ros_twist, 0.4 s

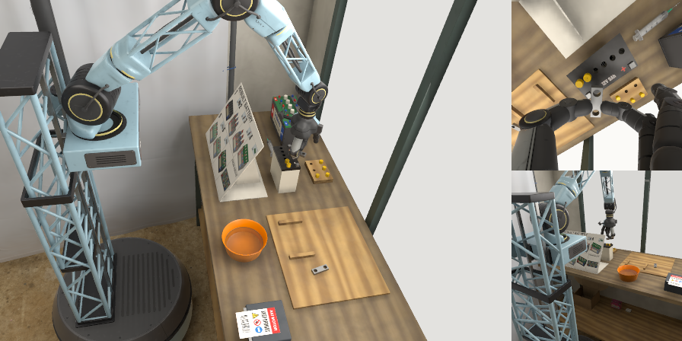R 736 28 189, 1 3 -100, 63 78 3, 12, tips 0 -19 158, 30 100 174, 0 16 160, -30 101 173. Base. Camera 257 -1061 1168, 20 70 -68, 98 -21 8

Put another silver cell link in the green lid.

twist: {linear: {x: 0.031, y: 0.273, z: -0.002}, angular: {x: -0.01, y: -0.01, z: -0.60}}
gripper: {position: 0.000}
thumb: {thumb_x: 0.000, thumb_y: 0.000, thumb_z: 0.000}
index: {index_x: 0.000, index_y: 0.000, index_z: 0.000}
middle: {middle_x: 0.000, middle_y: 0.000, middle_z: 0.000}
ring: {ring_x: 0.000, ring_y: 0.000, ring_z: 0.000}
cmd_vel: {linear: {x: 0.000, y: 0.000}, angular: {z: 0.000}}
